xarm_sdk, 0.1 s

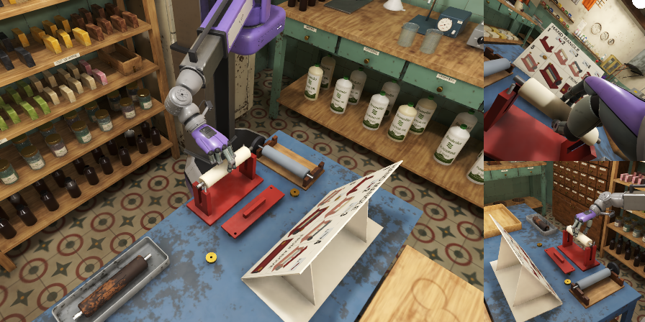R 355 -612 140, 34 -6 -94, 92 -19 34, 34, tips 16 22 122, 24 71 123, 5 71 123, -8 29 64, -17 31 57. Base. Camera 737 -1162 852, -35 60 -72, 85 53 2
arm.set_servo_cartesian([355.5, -611.8, 139.8, 159.9, -0.5, 78.7])
arm.set_gripper_position(307)
arm.move_thumb(16.3, 22.1, 122.2)
arm.move_index(24.1, 70.7, 123.3)
arm.move_middle(5.4, 70.7, 122.9)
arm.move_ring(-7.5, 28.7, 63.9)
arm.move_little(-17.0, 30.9, 56.7)
base.move(0.0, 0.0, 0.0)

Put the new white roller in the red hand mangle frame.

arm.set_servo_cartesian([355.1, -611.8, 128.0, 160.2, 0.1, 78.2])
arm.set_gripper_position(173)
arm.move_thumb(19.6, 56.2, 108.1)
arm.move_index(22.0, 52.4, 119.0)
arm.move_middle(4.9, 56.0, 117.9)
arm.move_ring(-7.8, 29.0, 62.5)
arm.move_little(-16.5, 31.0, 57.5)
